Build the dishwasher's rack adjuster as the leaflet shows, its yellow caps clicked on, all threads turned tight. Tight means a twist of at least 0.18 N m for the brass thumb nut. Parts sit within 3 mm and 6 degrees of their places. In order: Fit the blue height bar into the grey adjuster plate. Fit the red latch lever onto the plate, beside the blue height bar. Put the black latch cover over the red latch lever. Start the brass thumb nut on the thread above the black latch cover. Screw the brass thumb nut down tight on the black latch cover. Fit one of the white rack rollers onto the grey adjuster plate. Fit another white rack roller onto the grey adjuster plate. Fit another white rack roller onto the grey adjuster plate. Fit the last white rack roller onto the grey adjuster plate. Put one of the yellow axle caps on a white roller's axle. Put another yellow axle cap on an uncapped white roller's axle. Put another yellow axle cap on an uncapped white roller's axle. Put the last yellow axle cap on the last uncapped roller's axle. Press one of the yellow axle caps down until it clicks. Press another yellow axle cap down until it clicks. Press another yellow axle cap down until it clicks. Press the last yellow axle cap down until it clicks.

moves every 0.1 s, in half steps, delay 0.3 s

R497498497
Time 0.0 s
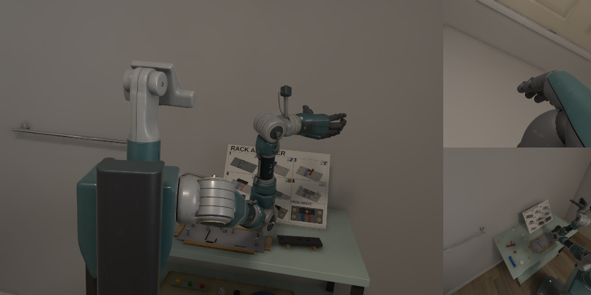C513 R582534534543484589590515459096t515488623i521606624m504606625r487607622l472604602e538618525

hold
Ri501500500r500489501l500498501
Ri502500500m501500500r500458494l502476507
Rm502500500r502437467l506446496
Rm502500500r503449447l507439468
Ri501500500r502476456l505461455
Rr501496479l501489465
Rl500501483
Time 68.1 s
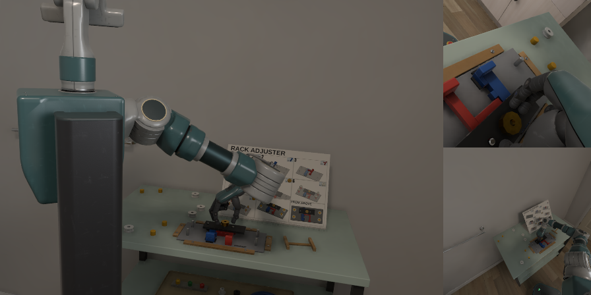C513 R513638561500600500403500474042t515519624i524575625m507576625r490540566l478540559e533575492

R502498494500392500500e493436567
R502502494500392500500
R500502494500418500500
R499500496500460500500
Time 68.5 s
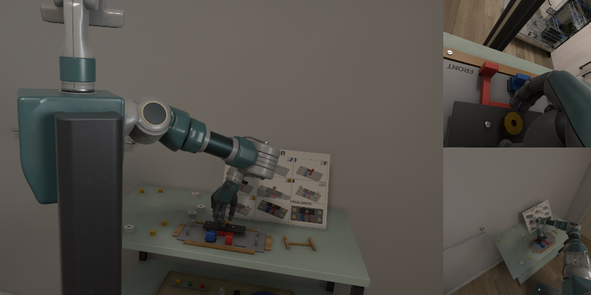C513 R513638560500600500450500414042t515519624i524575625m507576625r490540566l478540559e532565508

hold
R499500496500500500500
hold
R497500495t500504500i500496500m499496500
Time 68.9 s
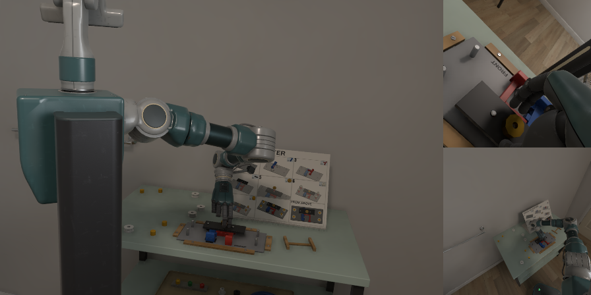C513 R513639560500600500504500400042t515519624i524575625m507576625r490540566l478540559e531558515

R498502493
R499504491i500496500m500496500
R498504493t500503500i500496500m500496500
Rt500503500i500496500m500496500
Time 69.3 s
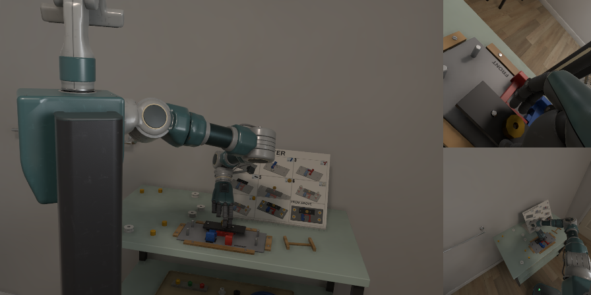C513 R513639560500600500504500400041t515519624i524574625m507575625r490540566l478540559e531558515

R499500497t500498500i500496500m500496500
Ri500496500m500496500
Ri500496500m500496500
Ri500496500m500496500
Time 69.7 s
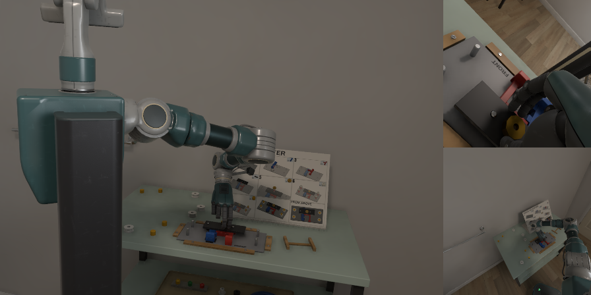C513 R513640559500600500504500400032t515523624i524569625m506569625r490540566l478540559e531558515

Ri500496500m500496500
R499498497500516500500i500496500m500496500
R499498497500540500500i500496500m500501500
R496500499500568500500i500496500m500501500
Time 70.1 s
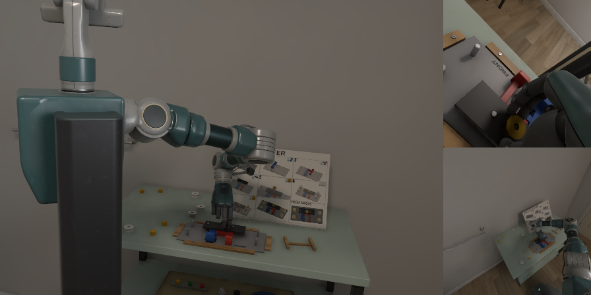C513 R513640559500600500504500400029t515520624i524563625m506564625r490540566l478540559e531558515

R494500500502592501500t501504500i500499500m500497499
R493500502502604501500t501511499i499496499m500493498r500500498l501500499
R495500503502608501500t501517497i498493497m500491497r500500497l501500497e513532441
R495500503502608501500t501518495i498491496m499490496
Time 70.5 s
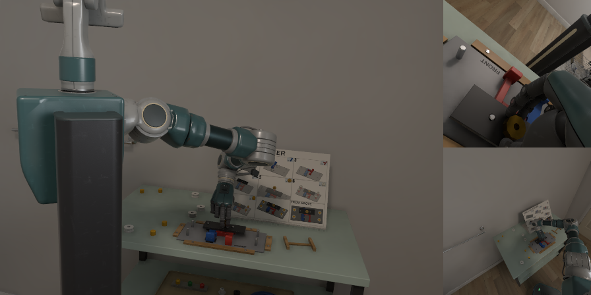C513 R513640559500600500470500405028t515520624i524561626m506565625r490540566l478540559e532562511

R497502503502608501500t501518495i498489496m499488495r500500497
R496502505500610500500r500500497l501500498
R497500508501610498500m500488496l501500498e501536408
R499502508503608499500r500500497l500500498e497528406
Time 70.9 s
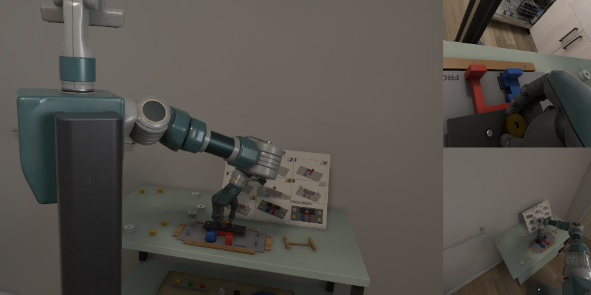C513 R512640560500600500412500453021t516526624i524561625m506562625r490540563l479540557e534569496

R501502509503608499500l500500498e490530404
R502502507503608499500e475548405
R504502508503608499500t498518495r500501498l500501498
R502502507503606499500e461546422
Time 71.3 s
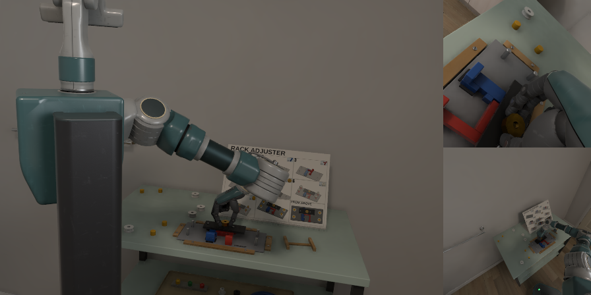C513 R512640560500600499402500519021t517526624i524560625m507562625r490540560l479540555e534574481

R502502507503604499500e446560436
R502502507503606499500m499490496r500501498l500501499e432576450
R503502505501606498500
R503500505501608498500
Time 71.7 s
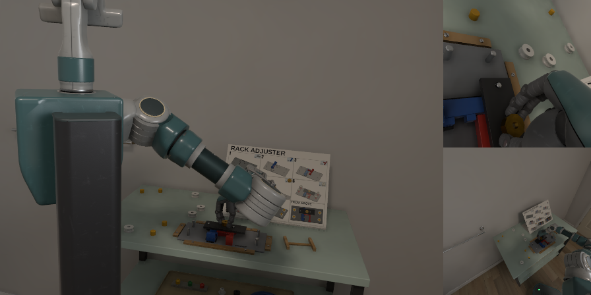C513 R513640561500600499443500582021t517525624i524560625m507561625r490541558l479541552e528583463

R503500503501608498500t497519495i498491497r500502499
R501500503501610498500
R500498500499610497500
R501498498499608497500
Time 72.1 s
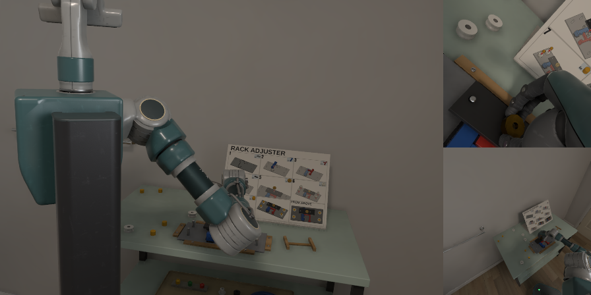C513 R514640561499600500515500599021t517524624i524559625m507560625r490541556l478541551e513599455

R499496497499608497500e418546589
R497496495497610497500i499493498r499500500
R497494495499610497500t501521495e431522606
R496494494499606497500
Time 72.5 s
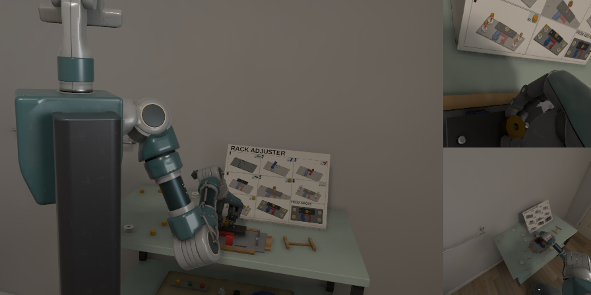C513 R515641560498600501580501559021t515524624i524558625m507560625r490543556l478542551e490616465

R495492496501602498500e419504612
R494492498500584500500e401496606
R494494498500548500500t503520494m499488494e431494568
hold
